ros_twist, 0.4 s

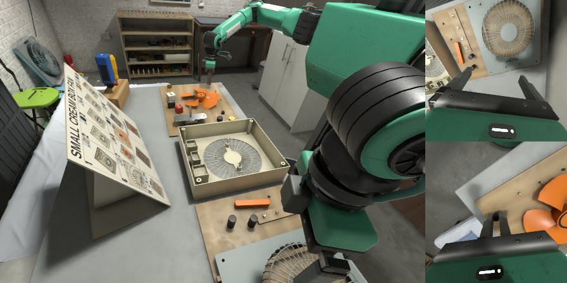R 395 -506 835, 0 0 -100, 51 86 1, 14. L 687 349 1016, 0 1 -100, 57 82 1, 110. Base. Camera 874 393 1302, -39 -64 -66, -89 45 8

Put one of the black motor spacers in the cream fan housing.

right_twist: {linear: {x: 0.050, y: 0.162, z: 0.118}, angular: {x: 0.00, y: 0.00, z: 0.00}}
right_gripper: {position: 0.000}
left_twist: {linear: {x: 0.000, y: 0.000, z: 0.000}, angular: {x: 0.00, y: 0.00, z: 0.00}}
left_gripper: {position: 0.110}
cmd_vel: {linear: {x: 0.000, y: 0.000}, angular: {z: 0.000}}
